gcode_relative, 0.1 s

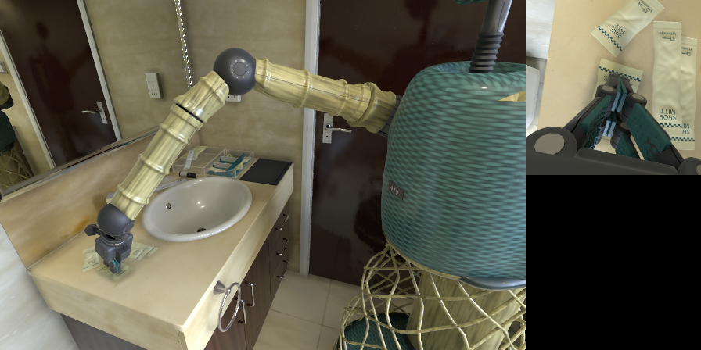R 989 -171 27, 36 -31 -88, -66 -75 -1, 0. Base. Camera 633 553 634, -15 -88 -45, -98 18 -4

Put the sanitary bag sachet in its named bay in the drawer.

G91 G1 X0.0 Y-0.1 Z5.5
